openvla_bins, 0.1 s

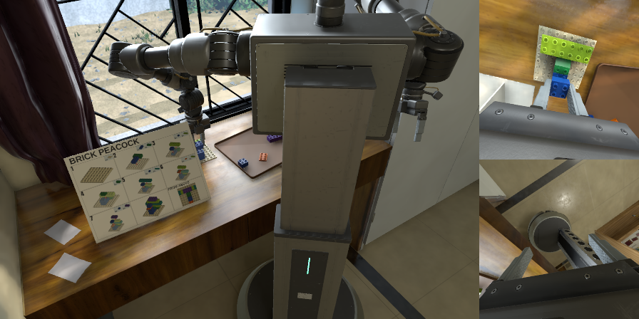R 573 -90 1197, -1 95 32, 22 31 -93, 110. L -172 -65 1444, 5 78 63, 87 -34 36, 31. Base. Camera 924, -5 -78 -63

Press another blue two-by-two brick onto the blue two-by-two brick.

128 128 128 128 128 128 255 128 129 129 128 128 128 0 128 128 128
